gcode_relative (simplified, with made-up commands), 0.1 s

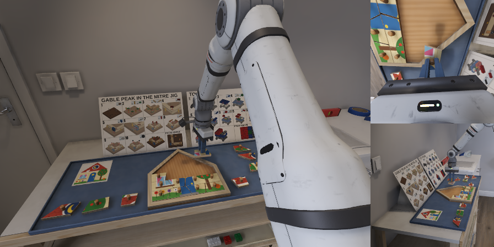R 629 -15 89, 0 -1 -100, 99 15 0, 12. Camera 22 165 548, 87 -15 -47, -17 -98 -1

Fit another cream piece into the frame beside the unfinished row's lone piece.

G91 G1 X-11.1 Y19.7 Z-0.2 A0.0 B0.0 C0.0 S0.0
